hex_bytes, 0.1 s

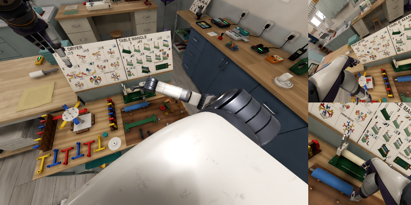R -91 623 480, -13 99 -4, -32 0 95, 61, tips 15 -5 124, 15 98 126, 6 43 74, -10 40 66, -22 39 59. L -317 214 334, 0 100 0, 63 0 -78, 96, tips 15 12 123, 21 -106 124, 4 -106 125, -13 -107 122, -28 -104 102. Base. Head -39 57. Camera 782, 0 84 54, 100 0 0

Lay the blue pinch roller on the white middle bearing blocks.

8AB7DB8F77FE79F80D5D4800800800800800800800800800800800800800800800800800800800800800000800800800800800800800800800800800800800800800800800800800800
